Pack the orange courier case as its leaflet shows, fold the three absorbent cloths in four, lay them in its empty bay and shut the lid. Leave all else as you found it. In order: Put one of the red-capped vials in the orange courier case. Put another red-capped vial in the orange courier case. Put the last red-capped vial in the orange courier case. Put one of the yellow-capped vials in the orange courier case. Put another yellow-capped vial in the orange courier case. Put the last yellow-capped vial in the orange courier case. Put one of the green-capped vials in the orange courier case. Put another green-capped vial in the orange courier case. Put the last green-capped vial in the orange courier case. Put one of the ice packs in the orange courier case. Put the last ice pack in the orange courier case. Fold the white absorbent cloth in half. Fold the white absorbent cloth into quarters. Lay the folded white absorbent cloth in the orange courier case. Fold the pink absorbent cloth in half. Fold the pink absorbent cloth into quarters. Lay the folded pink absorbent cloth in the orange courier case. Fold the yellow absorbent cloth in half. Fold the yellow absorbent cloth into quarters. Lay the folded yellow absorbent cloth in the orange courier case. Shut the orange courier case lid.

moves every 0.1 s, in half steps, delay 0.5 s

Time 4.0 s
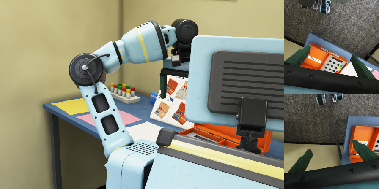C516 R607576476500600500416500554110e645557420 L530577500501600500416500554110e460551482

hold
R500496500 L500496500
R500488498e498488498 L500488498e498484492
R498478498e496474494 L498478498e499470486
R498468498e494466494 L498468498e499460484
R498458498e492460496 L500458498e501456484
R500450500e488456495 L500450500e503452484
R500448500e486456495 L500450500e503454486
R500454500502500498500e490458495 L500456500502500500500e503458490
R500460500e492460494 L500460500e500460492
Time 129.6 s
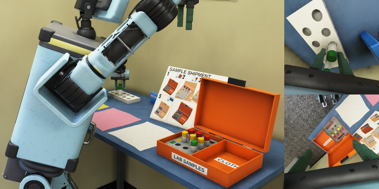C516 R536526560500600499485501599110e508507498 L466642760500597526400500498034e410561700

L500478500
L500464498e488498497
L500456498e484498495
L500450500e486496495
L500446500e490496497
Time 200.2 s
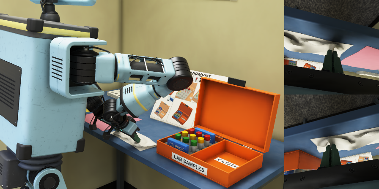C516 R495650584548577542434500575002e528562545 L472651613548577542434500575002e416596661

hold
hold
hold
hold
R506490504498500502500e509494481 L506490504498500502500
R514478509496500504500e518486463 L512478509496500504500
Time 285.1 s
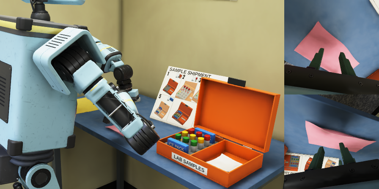C516 R482640606533584543409515539042e498615516 L486641634512599496593487465042e420550671

R489508517495528516500 L519508489495530512500
R489508515495524514500 L519506489497526510500
R491506514495520512500 L515506489497524510500
R493504512498516508500 L511504491498518508500
R496502508500510506500 L506504496500512504500
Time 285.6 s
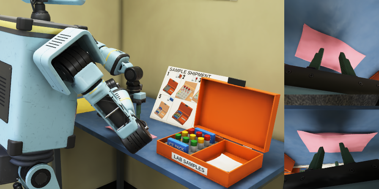C516 R480642611530591530422505562042e492619528 L491643631498600490580496440042e426557664

R498502504 L504502500
R500502500500502500500 Le502494496
R500500500
hold
hold
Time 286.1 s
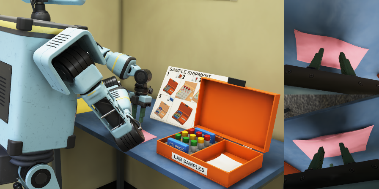C516 R478644614525594522434500575042e487621535 L494644629488599490566500425042e432562655

hold
hold
L500500502
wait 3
R502510502500500498500 L498510498
R502520504502500496500 L496522496
R502526504504500496500 L496526494
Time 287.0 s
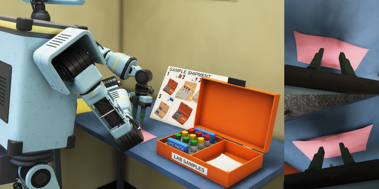C516 R477644614525594522434500575042e487621535 L495644629488599490566500425042e432562655

R504526504504500496500 L498524496
R502522502 L500522498
R498518500502500498500 L498520498
R498516500 L498518498
R498516498 L500516500
R496516498 L500516500
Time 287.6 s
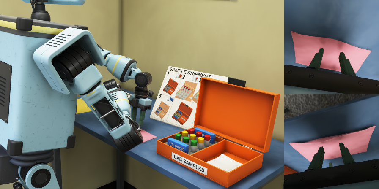C516 R478648615527593523434500576042e486622533 L494649628488599490566500425042e432565654

R496514498 L500514500
R498508498 L500508500
hold
L500502500
hold
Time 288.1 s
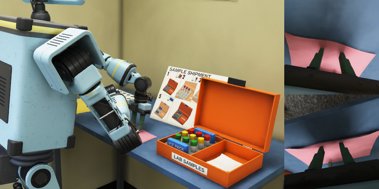C516 R478653615529593525434500576042e485624531 L494654628488599490566500425042e432569652

hold
L500504500
R500504498498500500493 L500504500500500500492
hold
L500504500500500500490
hold
L500504502500500502510
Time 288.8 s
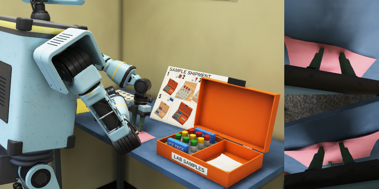C516 R477654615528592525435499576041e484624530 L494655628488599490566500425042e432569652

hold
hold
R500504500498500500503
R500504500500500500496 L500504500500500500492
hold
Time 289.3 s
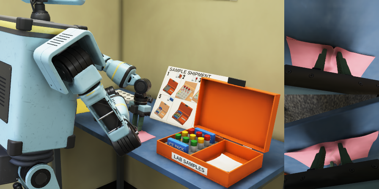C516 R477654615528593525435500576035e484624530 L494655628488599489566500425029e432570652

L500504500500500500490
R502504500498500500500 L500504502500500500503
L498504502
hold
L500504500
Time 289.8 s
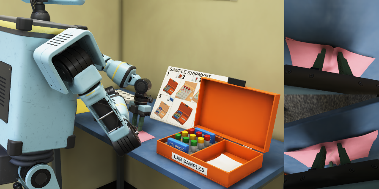C516 R477654615529592525435500576031e484624530 L494655628488599489566500425029e432570652

R502504500500500500494 L500504500502500500491
hold
hold
R502504498498500500500 L500504500500500502503
hold
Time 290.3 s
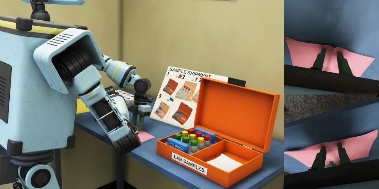C516 R477654615529593525434500576031e484624530 L494655628488599489566500425032e432570652

hold
hold
hold
R500504500500500500493 L500504500500500500490
L500504500500500500490
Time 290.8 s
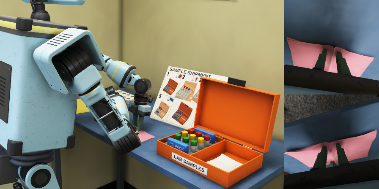C516 R477654615528593525434500575025e484624530 L494655628488599490566500425026e432570652

hold
L500504502500500500504
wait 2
R502504500498500500494 L500504502500500500490
L500504502500500500490
R502504500500500500494
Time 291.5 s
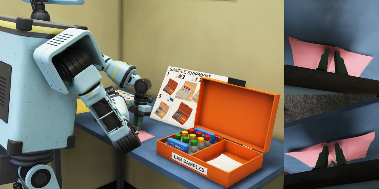C516 R477654615529592525434500575019e484624530 L494655628488599490566500425020e432570652

L500504500500500500504
hold
hold
R500504498498500500495 L500504500500500502492
L500504500500500502492
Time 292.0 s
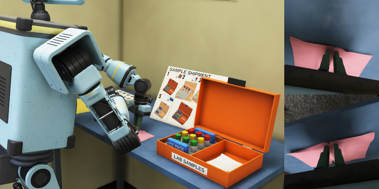C516 R477654615529592525434500575014e484624530 L494655628488599489566500425011e432570652

L500504502500500500497
L498504502500500500504
hold
hold
L500504500500500500495
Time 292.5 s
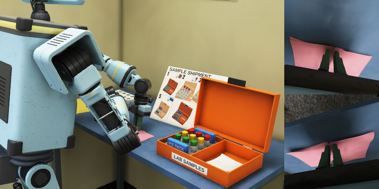C516 R477654615529592525434500575009e484624530 L494655628488599489566500425005e432570652

L500504500500500500495
L500504500500500500495
hold
hold
hold
L500504502500500500490
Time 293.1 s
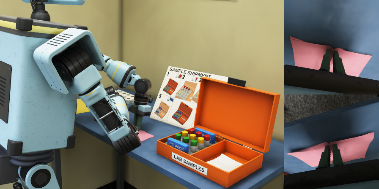C516 R477654615529592525434500575009e484624530 L494655628488599489566500425003e432570652

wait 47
R500494500500502502500 L500496502502502500500
R500486498 L500486502502504500500e502482504
R500480500500504500495 L502480500e502478504
R500478500 L500478498500504500500
R500478500498504500500 L498478500
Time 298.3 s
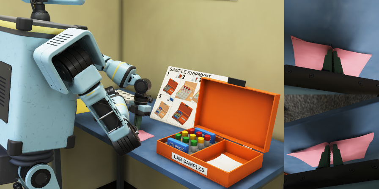C516 R477654615529592525434500575009e484624530 L494655628488599489566500425002e432570652

R500476500e507492512 L498476502498502500500
R500468500 L500470502
R502460500500498500500 L500460500
R500452500 L500452498500498500500
R500446500500496500500e515484521 L498444500500496500500
